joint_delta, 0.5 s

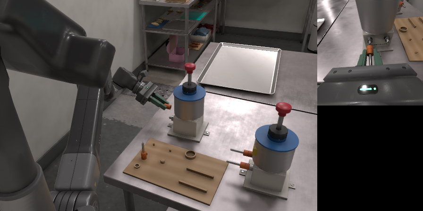R joints 19 76 41 -55 95 -55, 607 -420 78, -59 -66 -47, -74 67 0, 19. Torso joints 467. Base. Camera -424 -85 791, 80 -24 -55, -31 -95 -4

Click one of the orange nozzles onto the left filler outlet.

R504515502472505512491 B500500500
